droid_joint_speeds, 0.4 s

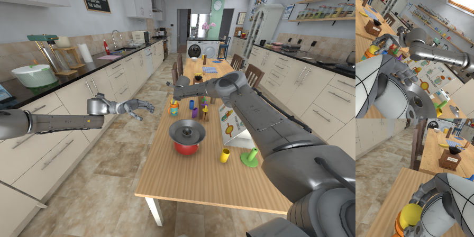R joints 90 37 -110 55 77 -35 93, 928 -230 894, 18 30 -94, 86 -50 0, 41, tips 14 21 134, 26 77 135, 7 79 135, -11 46 60. L joints 88 45 -112 77 29 54 136, 645 -12 1014, -68 -69 -25, -71 70 -1, 72, tips 11 -7 134, 25 -95 136, 7 -94 135, -11 -95 131. Torso joints 646. Base. Head -17 38. Camera 141 -25 1357, 75 -22 -62, -29 -96 0

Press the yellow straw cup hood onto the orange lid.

[0.00, 0.00, 0.00, 0.00, -0.01, 0.00, 0.01, 0.58, -0.001, -0.019, 0.000, 0.000, 0.014, 0.003, 0.000, 0.014, 0.003, 0.000, 0.000, 0.000, 0.00, 0.00, 0.00, 0.00, 0.00, 0.00, 0.00, 0.31, 0.000, 0.000, 0.000, 0.000, 0.000, 0.000, 0.000, 0.000, 0.000, 0.000, 0.000, 0.000, 0.000, 0.000, 0.000, 0.000, 0.00, 0.00]
